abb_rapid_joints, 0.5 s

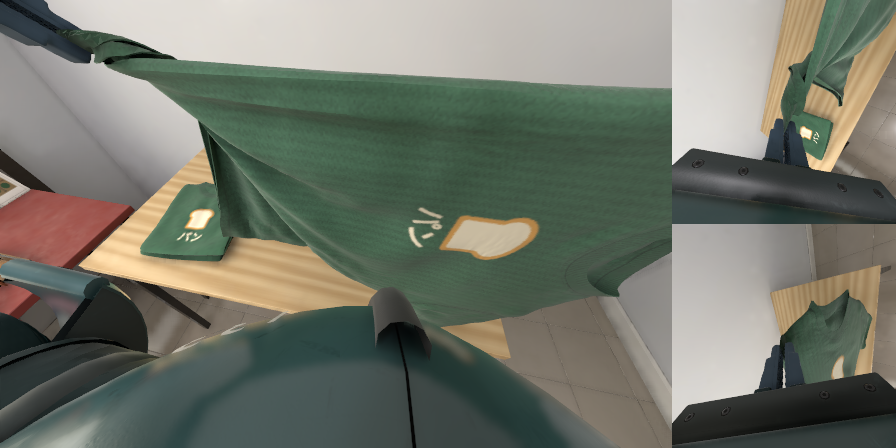R joints 117 77 -47 134 -74 111 -33, 299 -301 577, 71 1 -71, -71 -1 -71, 5. L joints 134 80 -65 133 107 -107 -33, 303 304 579, 70 -1 -71, -71 -2 -70, 4. Torso joints 503. Base. Head 12 50. Camera 105 16 627, 63 13 -77, 21 -98 0
T_ROB_R: MoveAbsJ [117.1,77.3,-46.6,133.9,-73.8,110.6,-32.5], vmax, fine, tool0;
T_ROB_R: g_MoveTo 5.4;
T_ROB_L: MoveAbsJ [133.7,79.5,-65.4,132.5,107.1,-106.9,-33.0], vmax, fine, tool0;
T_ROB_L: g_MoveTo 3.9;
Set_torso [503.4];
Set_base [0.0,0.0,0.0];
Set_head [12.0,50.0];

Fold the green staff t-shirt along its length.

T_ROB_R: MoveAbsJ [113.6,78.0,-48.5,134.5,-77.4,107.9,-33.6], vmax, fine, tool0;
T_ROB_R: g_MoveTo 6.7;
T_ROB_L: MoveAbsJ [130.4,80.2,-67.3,132.9,103.9,-103.9,-34.2], vmax, fine, tool0;
T_ROB_L: g_MoveTo 5.8;
Set_head [11.9,49.8];
